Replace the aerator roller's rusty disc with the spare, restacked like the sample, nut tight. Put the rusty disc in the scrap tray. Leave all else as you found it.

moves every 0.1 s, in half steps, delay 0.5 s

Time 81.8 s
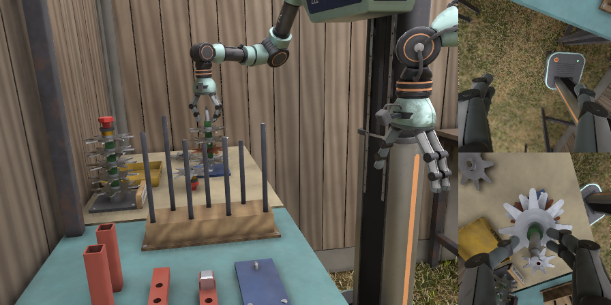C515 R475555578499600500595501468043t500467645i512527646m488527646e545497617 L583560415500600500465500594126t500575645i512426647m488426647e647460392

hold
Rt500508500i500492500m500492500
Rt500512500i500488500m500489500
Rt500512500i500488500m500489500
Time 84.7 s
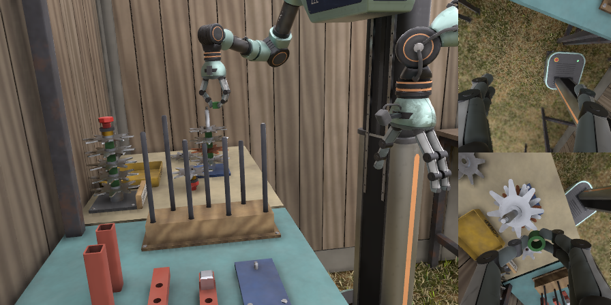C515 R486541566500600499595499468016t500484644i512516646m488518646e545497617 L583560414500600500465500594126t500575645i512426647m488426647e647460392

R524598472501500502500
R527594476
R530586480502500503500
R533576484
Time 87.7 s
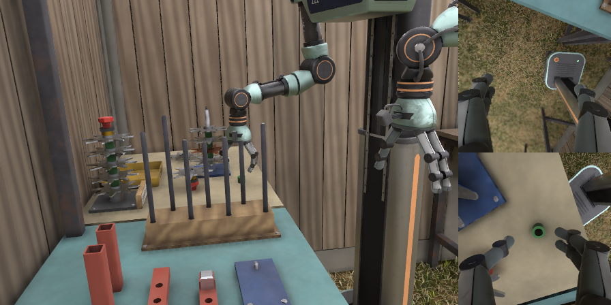C515 R503592544498600501594502467066t500458645i512540646m488542647e577515571 L583560414500600500465500594126t500575645i512426647m488426647e647460392

R459438518505510514500
R458442528503512510500
R457448539500516507500
R462462553498516501500
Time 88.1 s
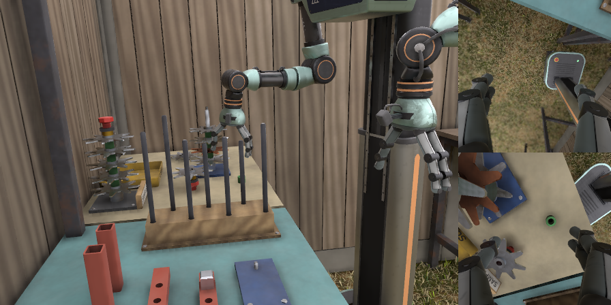C515 R495576546489599506592513463111t500435646i512564647m488564647e576516569 L583560414500600500465500594126t500575645i512426647m488426647e647460392

R467474566495518496500
R474486576491518491500
R482494577491516487500
R489498577492514486500
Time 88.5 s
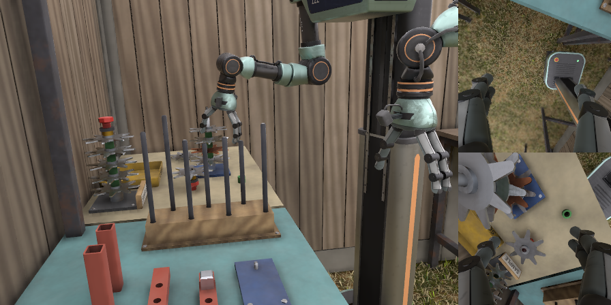C515 R486562549480597511587523457113t500434646i512564647m488564647e572516571 L583560414500600501465499594126t500575645i512426647m488426647e647460392

R493502569493512488500
R498504551494510492500
R499508536496508495500
R501520519
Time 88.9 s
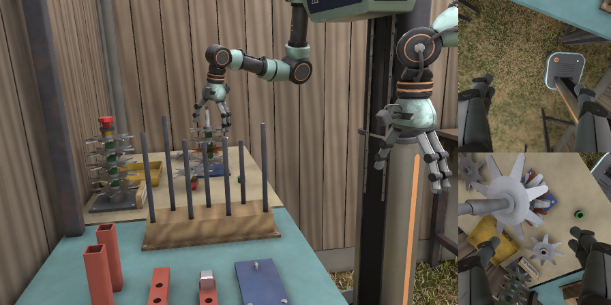C515 R479556561483598510581520445113t500434646i512564647m488564647e559513591 L583560414500600501465499594126t500575645i512426647m488426647e647460392

R503532508
R503536500500500500500
R502530499
R500524500
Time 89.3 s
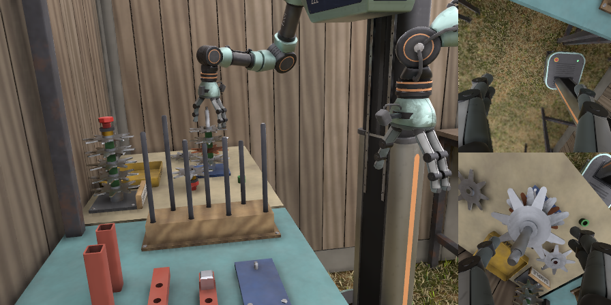C515 R477557576492599506577510437113t500434646i512564647m488564647e550502612 L583560415500600500465500594126t500575645i512426647m488426647e647460392

R501516502
R501508502
R503502500
hold
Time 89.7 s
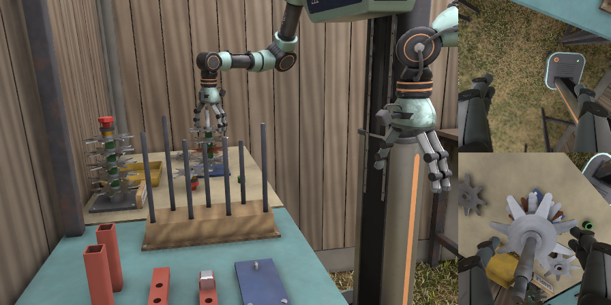C515 R477562578494600506576509435113t500434646i512564647m488564647e551502612 L583560414500600500465500594126t500575645i512426647m488426647e647460392

hold
Rt500505500i500496500m500497500
R503498500t500513500i500488500m500489500
Ri500488500m500489500
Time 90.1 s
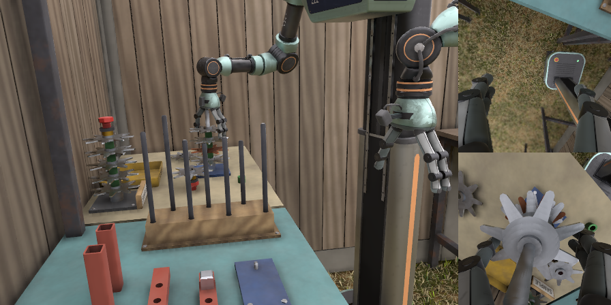C515 R477567578494600506576509435113t500434646i512564647m488564647e552504610 L583560414500600500465500594126t500575645i512426647m488426647e647460392

Rt500509500i500488500m500489500
Rt500505500i500488500m500489500
R502500499i500488500m500489500
Rt500492500i500488500m500489500
Rt500498500i500499500m500500499
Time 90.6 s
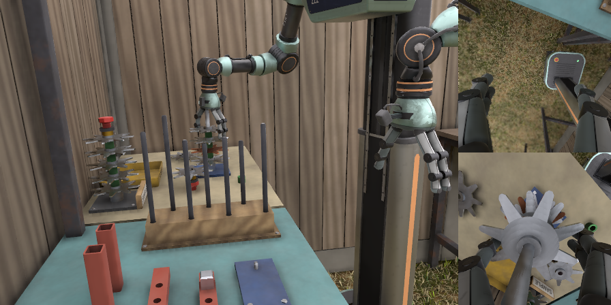C515 R477567578494600506576509435105t500439646i512560647m488561647e552504610 L583560414500600500465500594126t500575645i512426647m488426647e647460392

Rt500507501i500499500m500499500
Rt500516501i500493500m500493500
Rt500516500i500490499m500490500
Rt500516499i500483498m500483498
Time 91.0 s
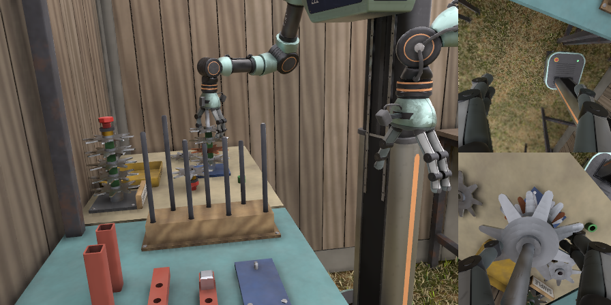C515 R477567578494600506576509435083t500447646i512546647m488547647e552504610 L583560414500600500465500594126t500575645i512426647m488426647e647460392

Rt500517499
Rt500517499m500485499
R501498502t500518499i500488499m500488500
Rm500489500
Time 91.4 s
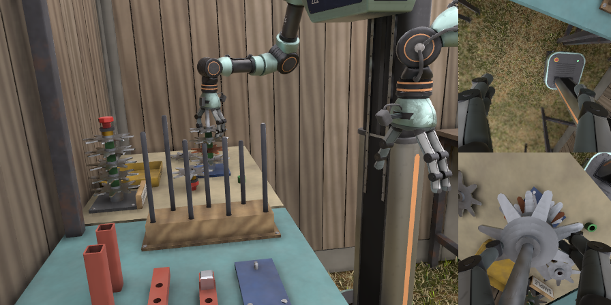C515 R477567578494600506576509435081t500447646i512544647m488545646e552504609 L583560414500600500465500594126t500575645i512426647m488426647e647460392

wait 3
R503496500
R503484500
R503466500
R501446502
R501432502
R503424500
R503422500
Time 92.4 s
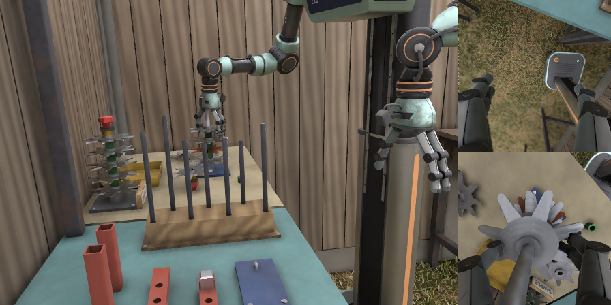C515 R477567578494600506576509435075t500448645i512540646m488541646e552504609 L583560414500600500465500594126t500575645i512426647m488426647e647460392

R501428502
R505432496500498500500
R520442480500490503500
R538458460498480504500
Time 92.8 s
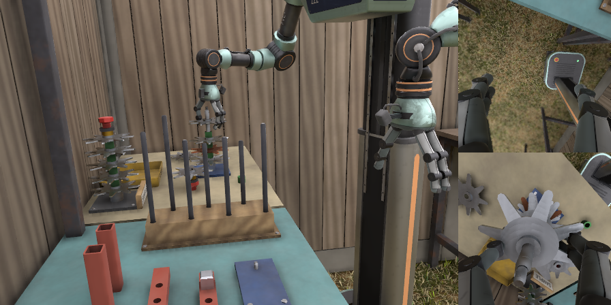C515 R477557578494600506576509435075t500448645i512540646m488541646e550500615 L583560414500600500465500594126t500575645i512426647m488426647e647460392

R555482440499474506500
R564500429500470507500
R563522427502468506500
R553542437502470503500
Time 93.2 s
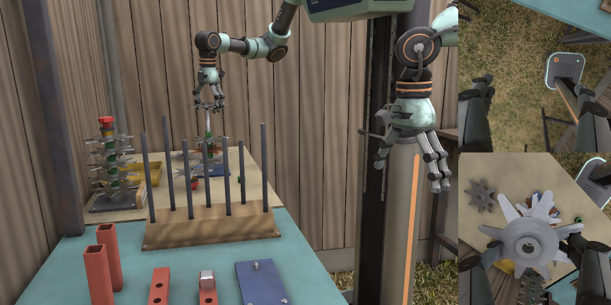C515 R477544578494600506576509435075t500448645i512540646m488541646e544491623 L583560414500600500465500594126t500575645i512426647m488426647e647460392

R548562440501472502500
R544576448501472502500
R538590457502470499500
R533600464503470498500
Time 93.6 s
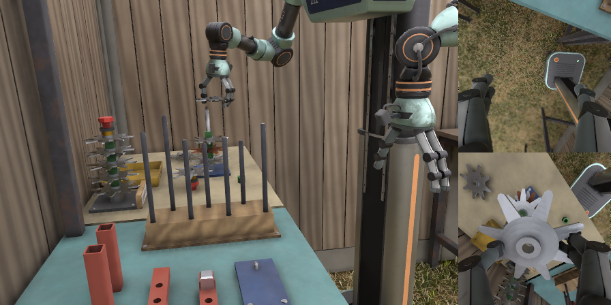C515 R486538568489599504584511448075t500448645i512540646m488541646e551500615 L583560415500600500465500594126t500575645i512426647m488426647e647460392

R526604471502472499500
R522600479500476497500
R518598484499478496500
R514588492499480496500
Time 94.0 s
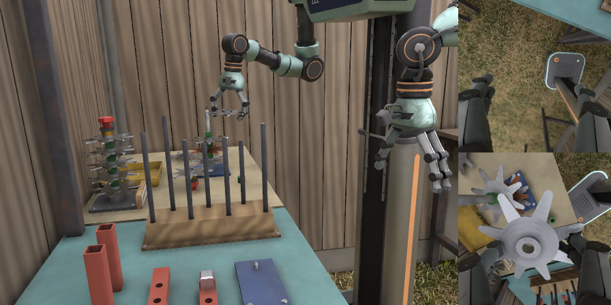C515 R497551553486599502594514470075t500448645i512540646m488541646e574513587 L583560414500600500465500594126t500575645i512426647m488426647e647460392

R512578496500482497500
R509568499500486497500
R506558501499490498500
R504548502500492500500
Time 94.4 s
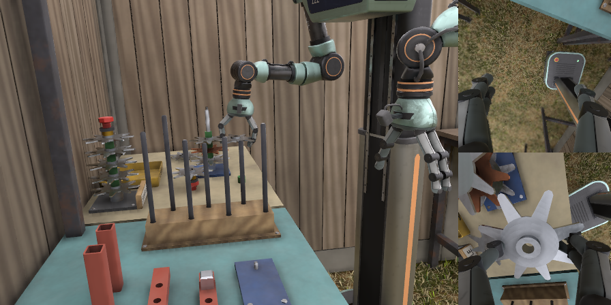C515 R503573546488599501599512490075t500448645i512540646m488541646e585513573 L583560414500600500465500594126t500575645i512426647m488426647e647460392

R504538502500494500500
R501528502
R500516503
hold
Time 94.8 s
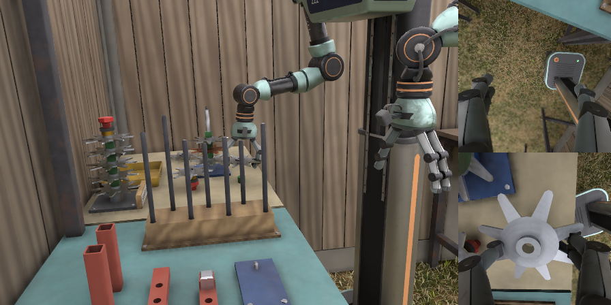C515 R506591544491600500600509503075t500448645i512540646m488541646e584514571 L583560414500600500465500594126t500575645i512426647m488426647e647460392

hold
hold
hold
hold
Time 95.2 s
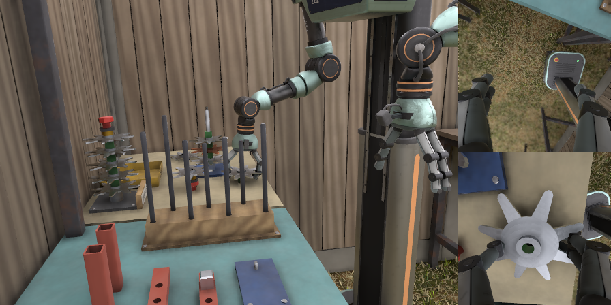C515 R507600544492600500599508507075t500448645i512540646m488541646e581514571 L583560414500600500465500594126t500575645i512426647m488426647e647460392

R501500502500498500500t500510500i500493500m500493500
Rt500501500i500499500m500499500
Rt500499500i500501500m500501500
R500500500t500498500i500502500m500503500
Rt500498500i500503500m500503500
Rt500495500i500510500m500510500
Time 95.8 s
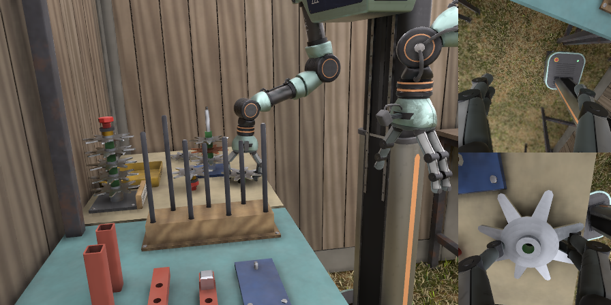C515 R506601545491600500599509507075t500448645i512540646m488541646e581515571 L583560414500600500465500594126t500575645i512426647m488426647e647460392

Rt500486500i500521500m500520500
Rt500483499i500527499m500526499
Rt500491500i500517500m500515500
Rt500501500i500505500m500504500
Rt500505501i500498501
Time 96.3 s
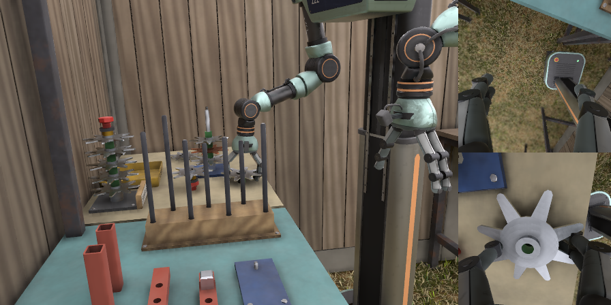C515 R506602544491600500599509508082t500445645i512543646m488544646e581515571 L583560414500600500465500594126t500575645i512426647m488426647e647460392

R501498502
R501490502
R501480502
R500468503
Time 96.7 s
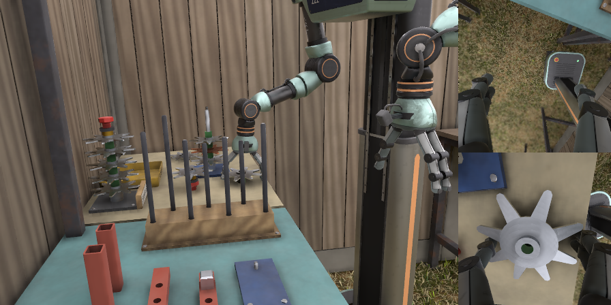C515 R506602544491600500599509508117t500432645i512567646m488566646e581515571 L583560414500600500465500594126t500575645i512426647m488426647e647460392

R500460503
R500462503
R501468502
R501482502
hold
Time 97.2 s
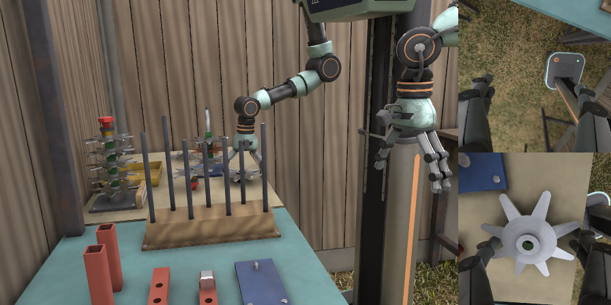C515 R507599544491600500599509508114t500434646i512565647m488565646e582514571 L583560414500600500465500594126t500575645i512426647m488426647e647460392

hold
hold
hold
hold
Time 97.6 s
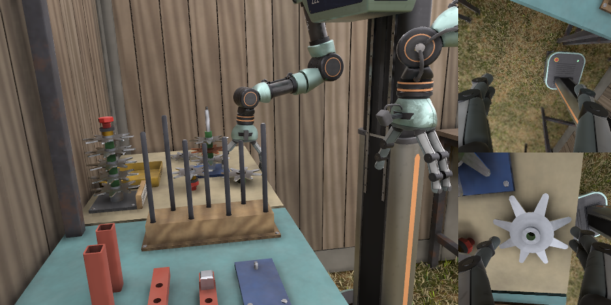C515 R507591544491600500599509508114t500434646i512565647m488565646e584514572 L583560414500600500465500594126t500575645i512426647m488426647e647460392

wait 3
R502484506497510500500t500508500i500492500m500491500
R505466511496522501500t500511500i500488500m500487500
R507452517494536502500t500510500i500488500m500487500
R508444524491548504500t500507500i500488500m500487500
R501444529488554507500t500505500i500488500m500487500
R498448534488556507500t500505500i500488500m500487500
R490452537488556507500t500506500i500488500m500487500
